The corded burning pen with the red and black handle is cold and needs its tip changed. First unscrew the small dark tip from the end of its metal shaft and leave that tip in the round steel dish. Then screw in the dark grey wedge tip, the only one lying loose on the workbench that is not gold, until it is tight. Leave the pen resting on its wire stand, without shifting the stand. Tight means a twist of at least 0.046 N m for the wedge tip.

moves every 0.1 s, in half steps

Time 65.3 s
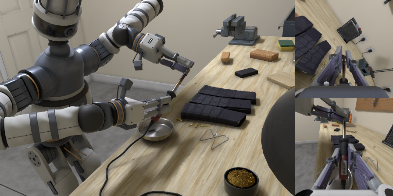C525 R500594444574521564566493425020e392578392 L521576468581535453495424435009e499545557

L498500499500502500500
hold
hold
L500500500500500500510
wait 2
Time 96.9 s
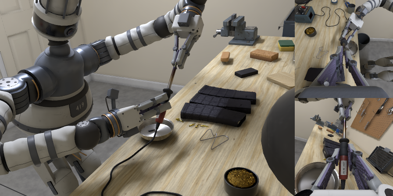C525 R500593442580500560553455428020e388595392 L515572467465567434411499546005e510567558

hold
L500500500498504496500
L500500500498506493500
L500500500498508493500
L500500500496508492500
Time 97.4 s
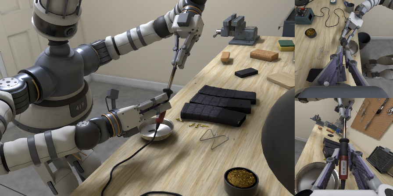C525 R500593442580500560553455428020e388595392 L515572467465567435413502549005e510567558

L500500500496506495500
L500500500498504496500
hold
L500500500498502499500
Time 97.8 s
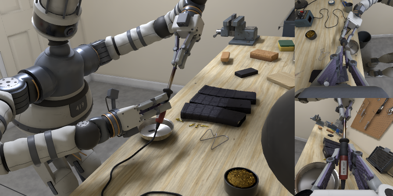C525 R500593442580500560553455428020e388595392 L515572467465567435414506551005e511567558

L500500500498502499500
L500500500498504496500
hold
L500500500500502497500
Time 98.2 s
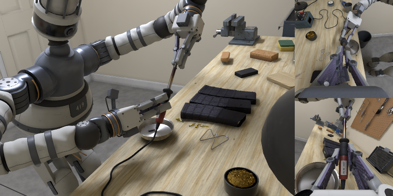C525 R500593442580500560553455428020e388595392 L515572467465567434416508553005e511567558

L500500500500502497500
L500500500498504496500
L500500500500500500500
hold
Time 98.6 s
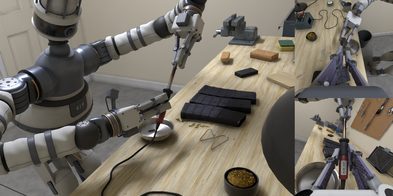C525 R500593442580500560553455428020e388595392 L515572467466567435416509554005e511567558

hold
hold
hold
L500500500498502499500
L500500500496506495500
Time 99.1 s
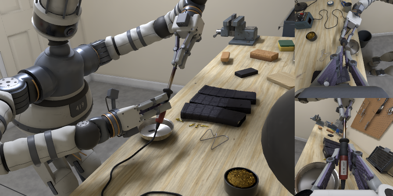C525 R500593442580500560553455428020e388595392 L515572467465567434416510554005e511567558

L500500500496508492500
L500500500498508493500
L500500500496506495500
L500500500498504496500
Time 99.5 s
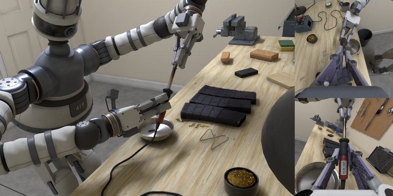C525 R499593442580500560553455428020e388595392 L515572467465567434420515558005e511567557

hold
L500500500500502497500
hold
L500500500498502496500
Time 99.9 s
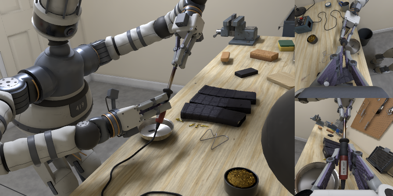C525 R500593442580500560553455428020e388595392 L515572467466567435420516558005e511567557

L500500500498504496500
hold
L500500500498502499500
L500500500500502497500
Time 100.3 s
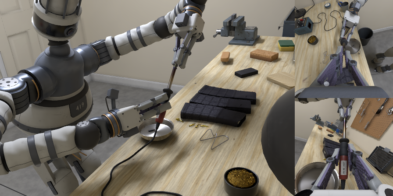C525 R500593442580500560553455428020e388595392 L515572467466567434422518560005e511567557

L500500500500504497500
L500500500498504496500
L500500500496506495500
L500500500500500500500
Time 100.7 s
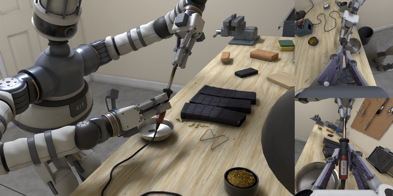C525 R500593442580500560553455428020e388595392 L515572467465567434424521562005e511567557

hold
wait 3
L500500500500500500514
hold
hold
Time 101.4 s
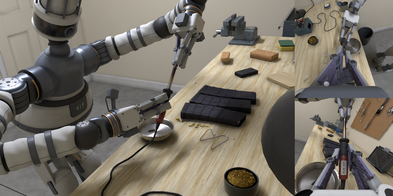C525 R500593442580500560553455428020e388595392 L515572467465567435423519561005e511567557

hold
hold
hold
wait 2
L502494507
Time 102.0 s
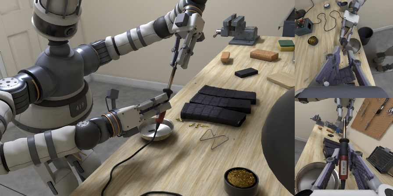C525 R500593442580500560554455428020e388595392 L515572467466567435423520561020e511567557

L507486515500500500540
L513476527501498498500
L514472538501496496500
L513476550504490488500
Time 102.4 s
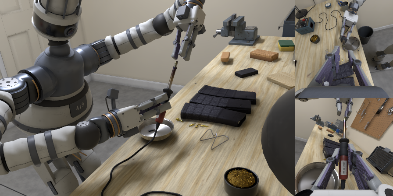C525 R500593442580500560554455429020e388595392 L518567473469568434422521559029e510565560

R504500498500502503500 L512480558506486482500
R510502493500504510500 L507484565507482478500
R517504487500508517500 L507488568506478475500e484490565
R526504482501510526500e507470498 L508490570507476473500e484494565
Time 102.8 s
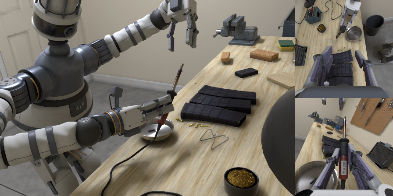C525 R502594440582507557555460426020e389591391 L520564487491575434419533548060e507562574

R531506478502512531500e520428503 L506490569507478473500
R536510472502516534500 L506492569510478473500
R534502468501518536500 L505488568509480474500
R531506471500516537500 L504490565508480476500
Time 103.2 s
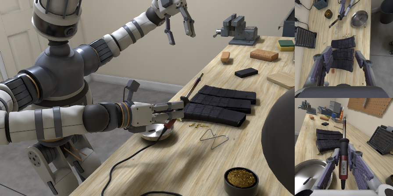C525 R509595434583526549555475420020e395575393 L521561502517577439420547537060e503561586

R533506472501514536500 L505492561508480476500
R535506473499516534500 L506492546506486482500
R533506472499516534500 L503494530506492489500
R532506474499516534500 L502498514504496495500
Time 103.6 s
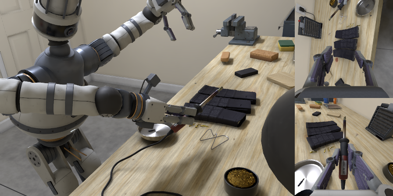C525 R516597428578547541551489415020e404559400 L522560510532576444422555531060e499560593

R531510475501514533500
R527516480501512526500
R520526487501510518500
R510536493500506510500
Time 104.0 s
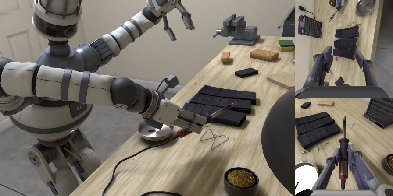C525 R521601424572560535545498411020e413552407 L522560510532577444422555531060e499560594

R502542497
R500536500
R500526500
hold
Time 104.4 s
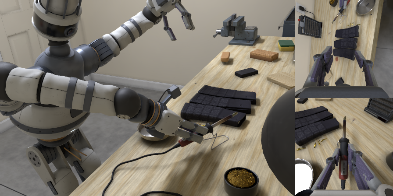C525 R521608424572560535545498411020e415555407 L522560510532577444422555531060e499560593

R499504502
hold
hold
R500506500
R500514500
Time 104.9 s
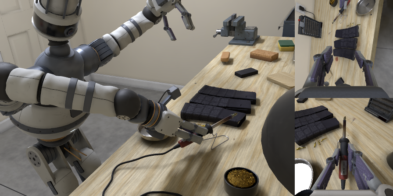C525 R521608424572560535545498411020e415555406 L522560510532577444422555531060e499560593

R500522500
R499522502
R499516502
R500510500
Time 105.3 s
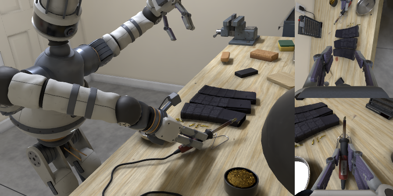C525 R521613425572560535545498411020e416557406 L522560510532577444422555531060e499560593

hold
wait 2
R500500500500500500525
hold
hold
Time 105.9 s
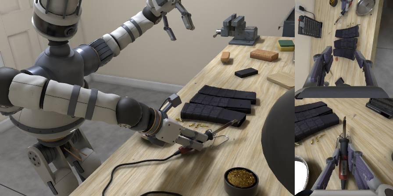C525 R521613424571561535545498411020e416558406 L522560510532577444422555531060e499560593

hold
hold
hold
hold
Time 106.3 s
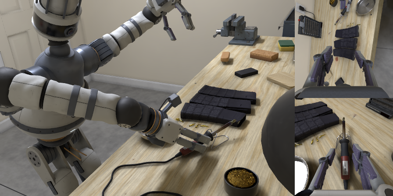C525 R521613424572560535545498411045e416558406 L522560510532577444422555531060e499560593

hold
R494496498
R485490494
R475478487
R461464481e460484490
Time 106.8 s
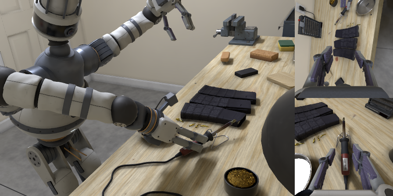C525 R518611423572560535545498411045e413556405 L522560510532577444422555531060e499560594

R451446476e444476491
R441432472e435472494
R446432472e442476497
R455442477e453482500
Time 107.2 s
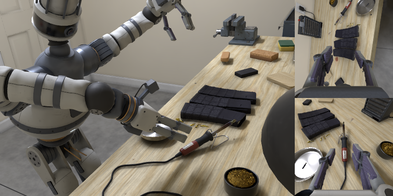C525 R507598418572560535545498411045e400551403 L522560510532577444422555531060e499560594

R471462486e472488501
R486484495
hold
hold
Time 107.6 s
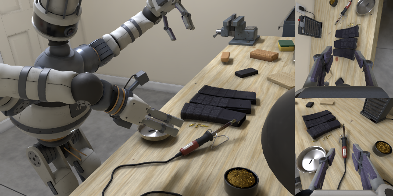C525 R503593416572560535545498411045e395549403 L522560510532577444422555531060e499560593

hold
hold
hold
hold
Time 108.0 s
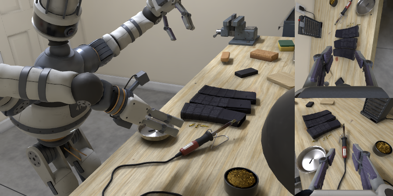C525 R503593416572560535545498411045e396549403 L522560510532577444422555531060e499560593

hold
hold
hold
hold
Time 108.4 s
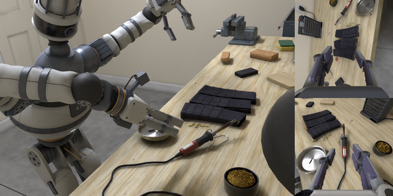C525 R503593416572560535545498411045e396549403 L522560510532577444422555531060e499560593

done
